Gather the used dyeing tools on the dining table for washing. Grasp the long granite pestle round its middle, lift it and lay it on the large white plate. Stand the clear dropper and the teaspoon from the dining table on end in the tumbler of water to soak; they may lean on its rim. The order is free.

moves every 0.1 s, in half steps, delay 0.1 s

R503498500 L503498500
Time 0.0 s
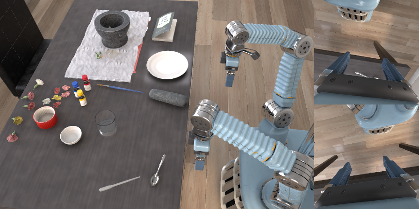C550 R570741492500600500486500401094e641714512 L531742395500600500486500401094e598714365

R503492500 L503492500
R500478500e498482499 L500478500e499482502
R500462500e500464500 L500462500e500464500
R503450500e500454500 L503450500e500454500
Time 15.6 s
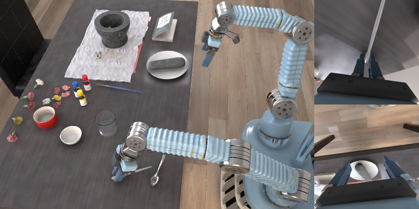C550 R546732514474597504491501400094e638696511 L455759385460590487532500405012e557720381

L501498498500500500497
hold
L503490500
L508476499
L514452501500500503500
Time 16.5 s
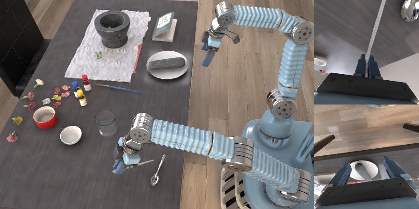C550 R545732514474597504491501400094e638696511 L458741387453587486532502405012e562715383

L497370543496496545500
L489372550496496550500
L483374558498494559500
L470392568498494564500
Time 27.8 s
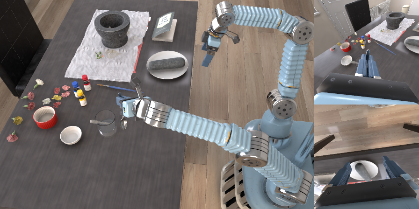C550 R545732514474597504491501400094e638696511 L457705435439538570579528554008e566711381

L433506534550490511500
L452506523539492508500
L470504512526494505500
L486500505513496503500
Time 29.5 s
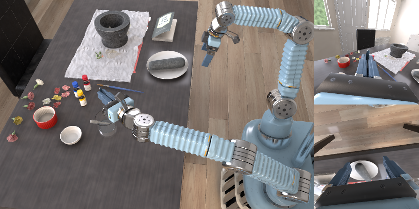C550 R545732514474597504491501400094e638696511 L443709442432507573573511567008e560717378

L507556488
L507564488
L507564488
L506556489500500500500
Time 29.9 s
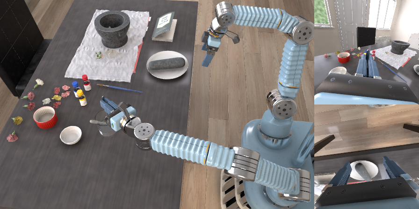C550 R545732514474597504491501400094e638696511 L444721440432506573573511567008e560718370

L506540492
L505524496
L502512497500500500519
hold
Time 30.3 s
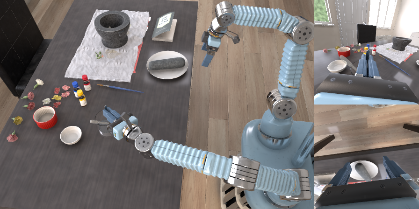C550 R545732514474597504491501400094e638696511 L445729439432506573573511568008e559719366

hold
L503496500
hold
hold
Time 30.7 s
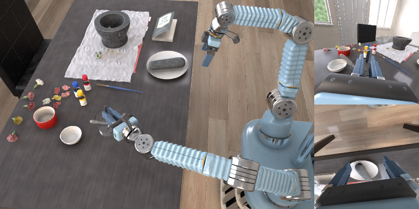C550 R545732514474597504491501400094e638696511 L445730439432506573573511568027e559720366

hold
hold
L509492492
L518484483
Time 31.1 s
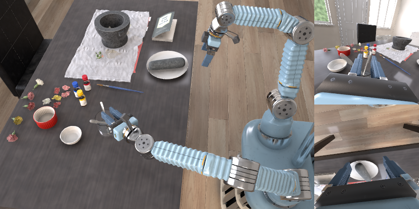C550 R545732514474597504491501400094e638696511 L445730438432506573573511568027e560719366

L530474470
L542464459
L555456449
L564452443500500500540
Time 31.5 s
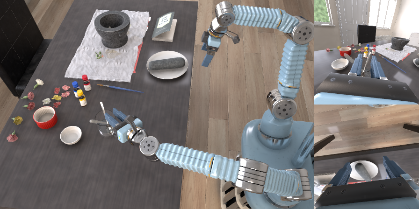C550 R545732514474597504491501400094e638696511 L452725431431506573573511568027e569713360

L572452442500500500540
L576456445500500500540
L565462452500500500540
L550470465500502500535
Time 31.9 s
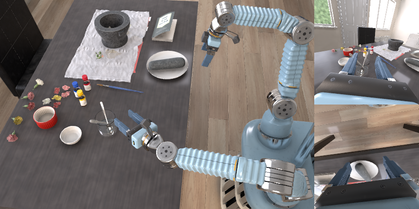C550 R546732514474597504491501400094e638696511 L467715420431506572572511568066e585704355

L532482479
L516490489
L505494496
hold
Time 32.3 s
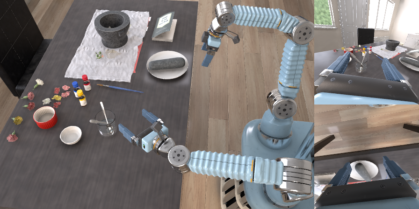C550 R545732514474597504491501400094e638696511 L472713416432506573573511568094e590702354

hold
hold
hold
hold
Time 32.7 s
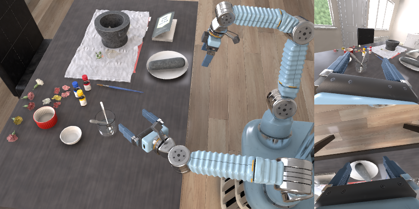C550 R545732514474597504491501400094e638696511 L472712415432506573573511568094e590702354

hold
hold
hold
hold
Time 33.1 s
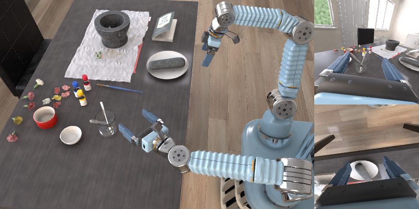C550 R545732514474597504491501400094e638696511 L472712415432506573573511568094e590702354

hold
hold
hold
hold
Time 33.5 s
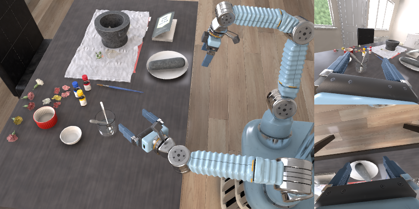C550 R545732514474597504491501400094e638696511 L472712416432506573573511568094e590702354

hold
hold
hold
hold
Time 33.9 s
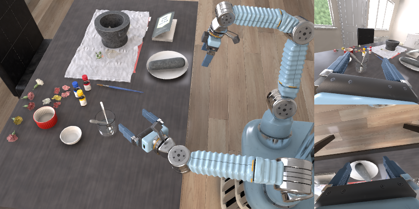C550 R545732514474597504491501400094e638696511 L472712416432506573573511568094e590702354

done
